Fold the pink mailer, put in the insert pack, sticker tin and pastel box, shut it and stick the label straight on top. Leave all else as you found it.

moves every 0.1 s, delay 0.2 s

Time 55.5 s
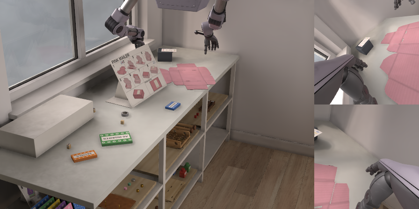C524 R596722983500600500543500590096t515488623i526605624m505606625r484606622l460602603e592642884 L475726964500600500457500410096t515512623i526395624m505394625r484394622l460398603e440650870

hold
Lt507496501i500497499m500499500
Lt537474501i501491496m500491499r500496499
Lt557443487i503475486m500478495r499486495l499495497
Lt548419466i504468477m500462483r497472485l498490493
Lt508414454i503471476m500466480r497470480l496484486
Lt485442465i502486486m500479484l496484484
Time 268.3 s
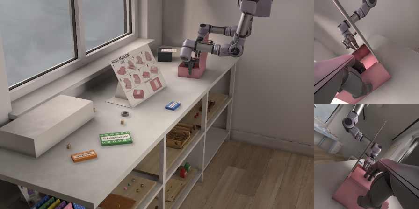C524 R579738989484585450475448419049t515515624i523579625m505579625r489540566l473537560e664691999 L562747937503598520471520407008t515466624i521444623m505442624r488455557l472460551e628692893

R500510492515500495500t500504500i500498500m500498500r500500497
R500509494513500496500r500500497l500500498
R501510496508500497500r500501498l500501499 Lr500500501
R502510499506500498500r500501500
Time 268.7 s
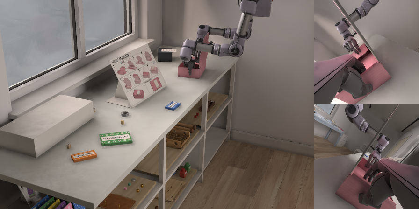C524 R578743986489594466473465411042t515519624i523576625m505576625r489540562l473537557e662693999 L562747937503598520471520407008t515466624i521444623m505442624r488455557l472460551e628692893

R502510501505500498500t501508499i500497500m500497500
R502509501505500498500i500496500m500496500r500500501 Lt501495499
R502509502506500498500i500496500
R503511501505500498500i500496500m500497500l500500501 Li500503499
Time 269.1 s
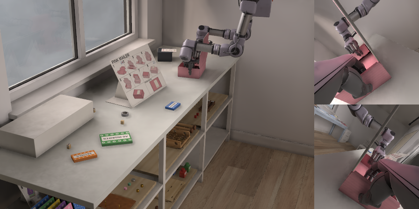C524 R578746987491596474472472408038t515522624i523574625m505574625r488542560l473538556e661693996 L562747937503598520471520407008t515466624i521444623m505442624r488455557l472460551e628692893

R503512501504500497500t500505500m500497500
R503513502503500497500i500497500
R504514503503500497500t500505499i500497499m500497499
Rt500506499i500496500m500497500
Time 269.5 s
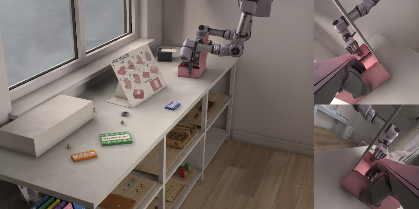C524 R578747987492598481472479406033t515524624i523572625m505572625r488543557l473538557e660693993 L562747937503598520470520407008t515466624i521444623m505442624r488455557l472460551e628692893

R505512504
R505512504499501496500i500496500m500497500
R505512505
R505512506499501496500
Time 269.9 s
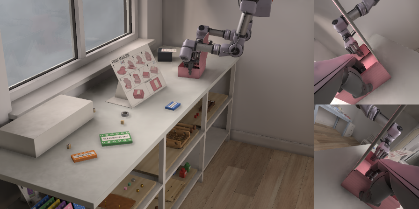C524 R578747988492598484472482406031t516525624i523571626m505571625r488543557l473538557e660693992 L562747937503598520470520407008t515466624i521444623m505442624r488455557l472460551e628692893

Lr500501501
R505511506 Lt500496499
Li500504499
R505508506
R506506507497500497500 Lt500497499
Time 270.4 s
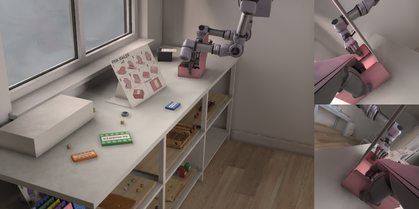C524 R578747988492598484472483406030t516526624i523571626m505571625r488543558l473538557e660693992 L562747936503598520470520407008t515466624i521444624m505442624r488455557l472460551e628692894

R505504507496500498500
R505502507496501498500 Li500505498r500501500
R505503506497501498500
hold
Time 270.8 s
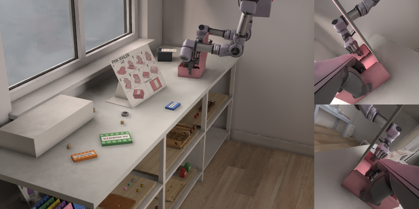C524 R579746989492598481472480406029t515528624i523572626m505572626r488542562l473538557e661693994 L562747937503598520470520407008t515466624i521444624m505442624r488455557l472460551e628692894

hold
R504508503
R504511503
R504513502 Lt501497498
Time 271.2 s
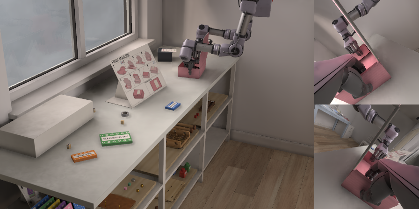C524 R579746989492598480472479406028t515529623i523572626m505571625r488542561l473538557e661693994 L562747937503598520470520407008t515466624i521445623m505442624r488456557l472460551e628692894

R504515502
R504515502i500497499
R504514502 Lt501496499r500500501
R505513501499501496500 Li500503498
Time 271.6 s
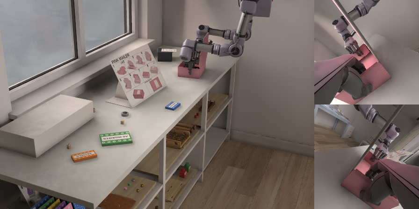C524 R578746988491598481472479406027t515528624i523570625m505570625r488543558l473538557e661693994 L562748937503598520470520407009t515467623i521445623m505442624r488456557l472460551e628692894

R505513500499501496500 Lt500495499
hold
R504513499t500506499i500496499m500497499 Lt500495500
R504512499
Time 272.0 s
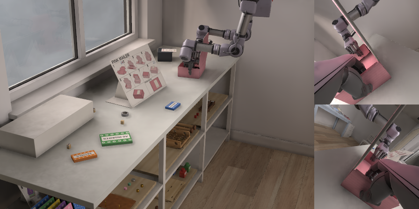C524 R578747988491598482472480406027t515527624i522569625m505569625r488543558l473538557e660693993 L562748937503598520470520407008t515467623i521445623m505442624r488455557l472460551e628692894

R504512498499500496500i500497500r500500503l500500499 Li500503499
R504512498t500502499i500500501m500500501r500500502l500500499
R504512497t500504499r500497509l500499502
R504511499t502518495i500494498m500493498r500497507l500500501 Li500503499r500500501
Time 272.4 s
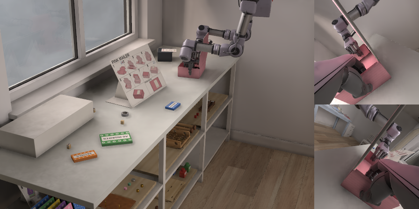C524 R578747988492598483472482406027t515526624i522568625m505568624r488544557l473538556e660693992 L562748937503598520470520407008t515466624i521444623m505442624r488455557l472460551e628692893

R505511500498501497500t503531489i499486495m500486494r500498505l500500499
Rt505540482i499482493m500483492r500500502 Lt501495498
R505512501i499486495r500499500l500500498
R505512501498500496500t505540481i499486495m500487494r500499500l500500498 Li500503499
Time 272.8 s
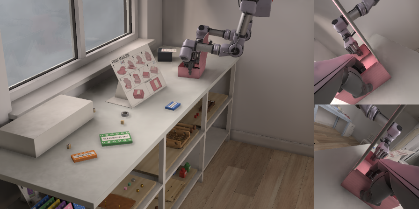C524 R578747988491598484472482406018t515528623i522562623m505562623r488544558l473538556e660693992 L562747937503598520470520407008t515466624i521444623m505442624r488455557l472460551e628692893

R505512502i499487496r500499499l500500498
R506512503l500501498
R506512503497502497500l500501498 Li500504499
R506512504i499487495l500501498 Lt500496499
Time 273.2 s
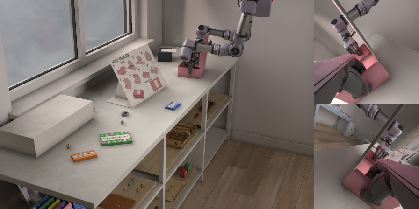C524 R578747988492599485473484405017t515529623i522561623m505561622r488545557l473538554e660693991 L562747937503598520470520407008t515466623i521444623m505442624r488455557l472460551e628692893

R506512504497501497500l500501498
hold
R506511504
R506508505496502497500
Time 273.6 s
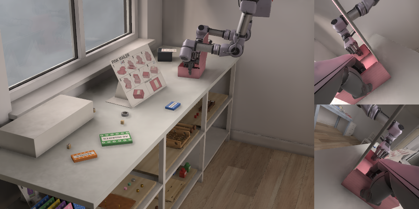C524 R578747988492599486473484405016t515530623i522561623m505561623r488545557l472540551e660693991 L562747937503598520470520407008t515466623i521444624m505442624r488455558l472460551e628692894

R506506505495502497500
R506503505495502498500
R506501505495501498500 Lr500501500
hold
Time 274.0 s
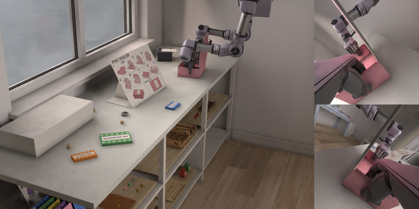C524 R579747989493598483472482406015t515531623i522562624m505562623r488545557l472540551e660693993 L562747937503598520470520407008t515466623i521444624m505442624r488455558l472460551e628692894

Rt506539480i498481493m500482492r500499499
Rt506536482
R503502501498501499500
hold
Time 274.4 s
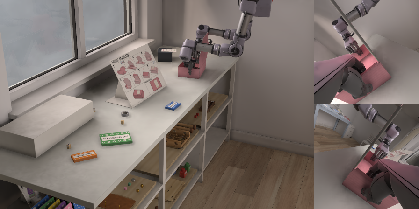C524 R579746989493598481472480406011t514535622i522561624m505561624r488544556l472540551e660693994 L562747937503598520470520407008t515466624i521445623m505442624r488455557l472460551e628692894

hold
R503506500i498481492m500481491
R503509500
R503511500 Lt501496500
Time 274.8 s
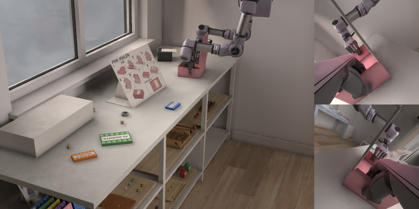C524 R579746989493598481472480406011t514535623i522561624m505561624r488544556l472540551e660693995 L562747937503598520470520407008t515466624i521445623m505442624r488455557l472460551e628692894

R503514499t506537481i499483493m500483492
hold
R504514500499501498500t506535482i499485493m500485492
Rt505531486i499487495m500487494
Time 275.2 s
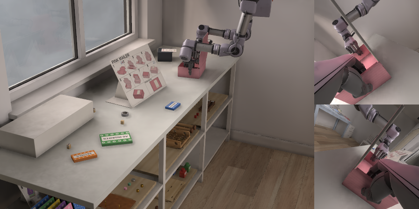C524 R579746989492598482473480406010t514535623i522560624m505560624r488544556l472540551e660693994 L562747937503598520470520407008t515467624i521445623m505442624r488456557l472460551e628692893

R504515500499501497500t503523491i499491497m500491496 Lt501496498
Rt501508498i500497499m500497499
Rt501502501i500502501m500500501r501496510l501498508
Rt502513497i500497499m500495498r501496508l501498507 Li500502499
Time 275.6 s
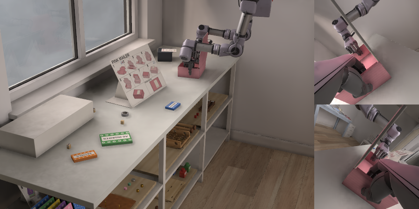C524 R579747990492598483473481406011t515534623i522561624m505560624r488544556l472540551e660693994 L562748937503598520470520407008t515467624i521445623m505442624r488455557l472460551e628692894

R505514500499501496500t503525491i499490497m500490496r500498506l500499503 Lt500495499r500500501
Rt505537482i499483493m500483491r500500502l500500498
R505514498499501495500t506539478i499482492m500481490r500500501 Li500502499
Rt506540478i499483492r500499500l500500498
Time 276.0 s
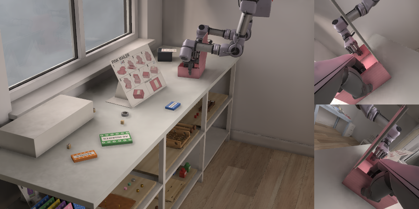C524 R578747990491598484473482405008t515536624i522559624m505559624r488543557l473538556e661693993 L562748937503598520470520407008t515467624i521445623m505442624r488455557l472460551e628692893

Ri499484493r500499499l500500498
R505512498498501496500l500501498
Rr500499499l500501498 Li500502499
R506509499
